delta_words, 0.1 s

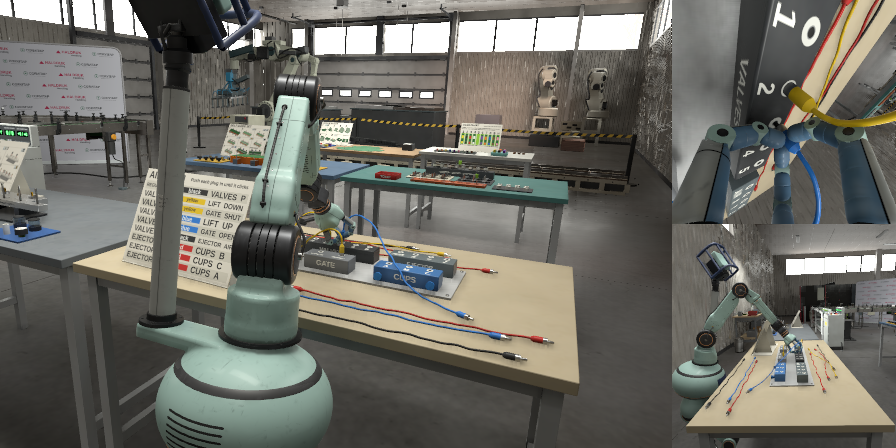R 33 437 1500, 43 75 51, 47 -66 58, 8, tips 0 -8 129, 12 6 133, -14 5 134. Base. Camera 510, 1 25 97, 100 -3 0

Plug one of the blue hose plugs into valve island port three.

R down 7 tipaway 0 close 8t500499501i491496493m511497494 B500500500
